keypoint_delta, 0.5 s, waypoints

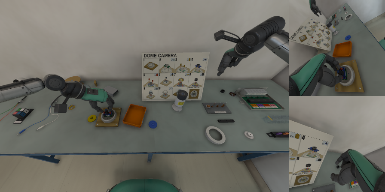R 387 275 430, 0 100 1, 49 -1 87, 20, tips 14 23 125, 15 70 126, 6 44 74, -10 41 66, -21 39 59. L -194 396 274, -1 100 1, -93 0 -36, 20, tips 15 -29 125, 24 -64 125, 6 -64 125, -10 -41 65, -22 -40 58. Base. Head 0 32. Camera 1178, 0 74 68, 100 0 0

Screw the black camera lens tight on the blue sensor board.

R500501500503499504498499496t500500500i500500500m500500499r500500500l499500499 L502500500520501471479500524t500500500i500499500m500500500r500500501l500501502 B500500500
